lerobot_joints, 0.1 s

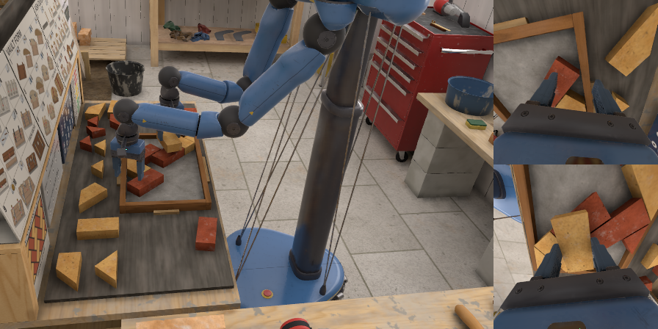R joints -18 11 101 0 -112 90, 474 -92 110, 0 -1 -100, 96 30 0, 56. L joints -10 31 66 0 -98 -100, 612 121 91, 0 0 -100, 94 -35 0, 66. Torso joints 716. Base. Camera 558 1403 971, -21 -81 -54, -98 19 10
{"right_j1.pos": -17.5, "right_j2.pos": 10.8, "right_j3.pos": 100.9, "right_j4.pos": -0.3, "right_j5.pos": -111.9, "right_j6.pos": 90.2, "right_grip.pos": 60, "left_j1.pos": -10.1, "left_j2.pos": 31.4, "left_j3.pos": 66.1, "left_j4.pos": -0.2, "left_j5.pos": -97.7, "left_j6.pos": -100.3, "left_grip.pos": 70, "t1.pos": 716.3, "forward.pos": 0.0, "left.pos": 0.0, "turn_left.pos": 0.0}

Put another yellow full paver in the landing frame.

{"right_j1.pos": -25.9, "right_j2.pos": 11.6, "right_j3.pos": 99.9, "right_j4.pos": -0.3, "right_j5.pos": -111.7, "right_j6.pos": 84.6, "right_grip.pos": 41, "left_j1.pos": -9.9, "left_j2.pos": 31.6, "left_j3.pos": 65.8, "left_j4.pos": 0.0, "left_j5.pos": -97.6, "left_j6.pos": -100.3, "left_grip.pos": 70, "t1.pos": 716.4, "forward.pos": -0.1, "left.pos": 0.0, "turn_left.pos": 0.0}
